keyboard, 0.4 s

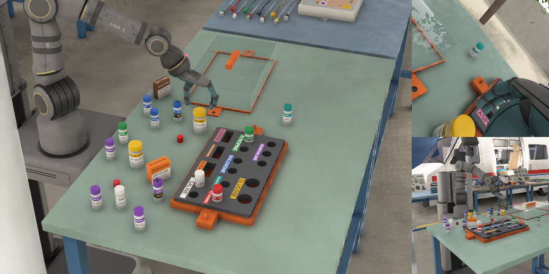R -25 1027 1617, 0 100 0, 98 0 -18, 53, tips 13 7 104, 17 72 105, 3 73 105. Camera 1120, 0 58 82, 100 1 0

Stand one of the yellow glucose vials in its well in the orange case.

> d1 f23 x17 thumb -1 6 0 index 0 -7 0 middle 0 -6 0
